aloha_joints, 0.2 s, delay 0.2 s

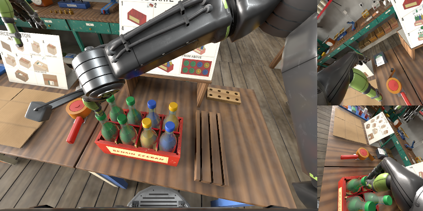R joints 123 -4 -104 107 79 -50 78, 336 185 266, 0 2 -100, 71 71 2, 0, tips 14 41 124, 17 51 125, 6 44 72, -10 40 64, -21 40 57. L joints 105 63 -70 87 80 -91 23, 519 387 418, 0 0 -100, -100 -1 0, 96, tips 15 12 123, 21 -106 124, 4 -106 125, -13 -107 122, -28 -104 102. Torso joints 458. Base. Head 0 52. Camera 95 1 601, 62 0 -78, 0 -100 0
[1.840, 1.099, -1.213, 1.517, 1.402, -1.584, 0.394, 1.00, 0.015, 0.012, 0.123, 0.021, -0.106, 0.124, 0.004, -0.106, 0.125, -0.013, -0.107, 0.122, -0.028, -0.104, 0.102, 2.152, -0.075, -1.819, 1.862, 1.381, -0.878, 1.355, 0.00, 0.014, 0.041, 0.124, 0.017, 0.051, 0.125, 0.006, 0.044, 0.072, -0.010, 0.040, 0.064, -0.021, 0.040, 0.057, 0.458, 0.000, 0.000, 0.000, 0.001, 0.901]

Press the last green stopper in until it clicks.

[1.841, 1.098, -1.213, 1.518, 1.402, -1.586, 0.396, 1.00, 0.015, 0.012, 0.123, 0.021, -0.106, 0.124, 0.004, -0.106, 0.125, -0.013, -0.107, 0.122, -0.028, -0.104, 0.102, 2.086, -0.053, -1.749, 1.859, 1.366, -0.972, 1.311, 0.00, 0.016, 0.054, 0.120, 0.019, 0.038, 0.121, 0.006, 0.044, 0.067, -0.010, 0.040, 0.059, -0.021, 0.041, 0.054, 0.458, 0.000, 0.000, 0.000, -0.001, 0.899]
